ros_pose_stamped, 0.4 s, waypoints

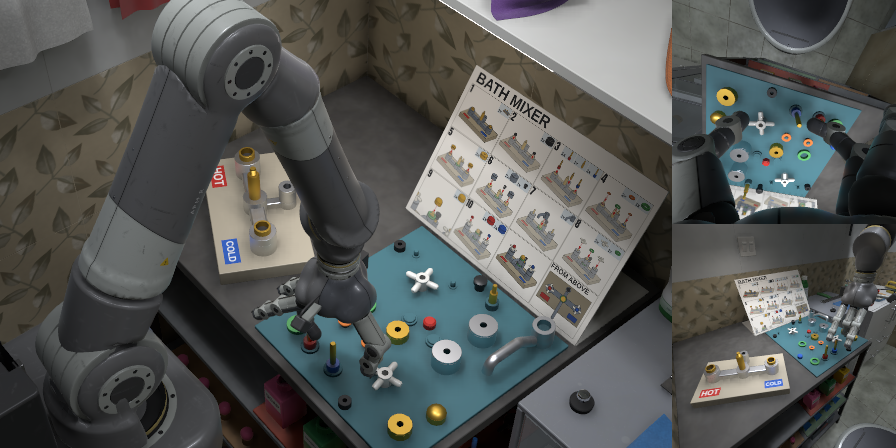R 420 5 127, -1 1 -100, -20 98 1, 77, tips 0 -60 175, 30 125 156, 0 41 171, -30 125 156. Base. Camera -219 -719 1343, 47 53 -71, 75 -66 0
pose: {position: {x: 0.4204, y: 0.0048, z: 0.1267}, orientation: {x: 0.100, y: -0.995, z: -0.004, w: 0.005}}
gripper: {position: 0.0775}
thumb: {thumb_x: 0.0000, thumb_y: -0.0598, thumb_z: 0.1755}
index: {index_x: 0.0303, index_y: 0.1251, index_z: 0.1565}
middle: {middle_x: 0.0000, middle_y: 0.0409, middle_z: 0.1708}
ring: {ring_x: -0.0303, ring_y: 0.1251, ring_z: 0.1565}
base: {forward: 0.0000, left: 0.0000, turn_left: 0.000}

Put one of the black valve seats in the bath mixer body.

pose: {position: {x: 0.4148, y: -0.0215, z: 0.0735}, orientation: {x: 0.118, y: -0.993, z: 0.000, w: 0.002}}
gripper: {position: 0.0462}
thumb: {thumb_x: 0.0000, thumb_y: -0.0421, thumb_z: 0.1656}
middle: {middle_x: 0.0000, middle_y: 0.0265, middle_z: 0.1596}
ring: {ring_x: -0.0303, ring_y: 0.1250, ring_z: 0.1565}
